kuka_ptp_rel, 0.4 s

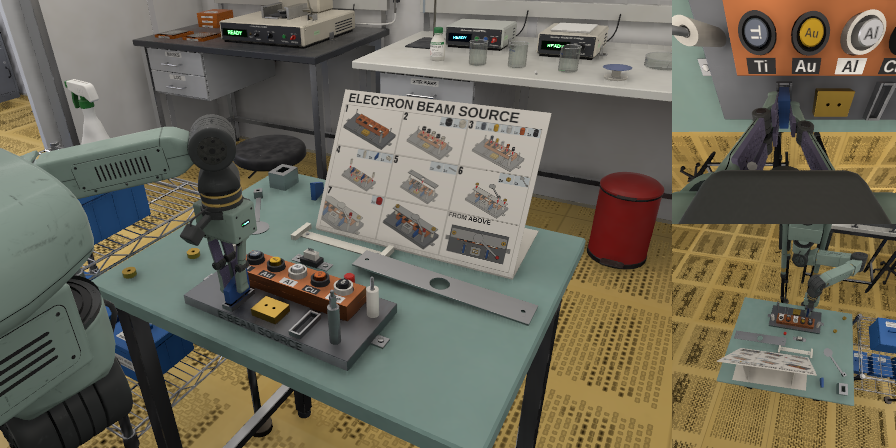R joints -80 101 74 124 71 96 133, 589 101 63, 0 0 -100, 0 -100 0, 11. Torso joints 617. Base. Camera 40 -482 595, 72 49 -49, 54 -84 -5

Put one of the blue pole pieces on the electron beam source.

PTP_REL {A1 0.02, A2 -0.58, A3 1.07, A4 0.50, A5 1.05, A6 -0.64, A7 -0.17}
GRIP(0.0)
